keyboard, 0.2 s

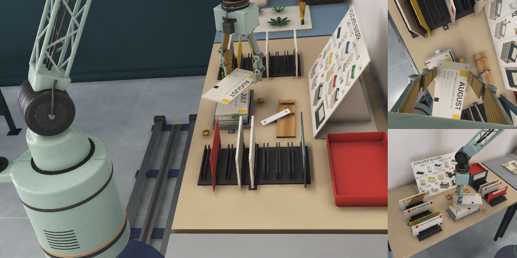R 57 810 1508, 1 100 0, 80 -1 -60, 104. Camera 942, -8 56 83, 99 13 0

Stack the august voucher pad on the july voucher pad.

> a18 f1 w6 q14 x12
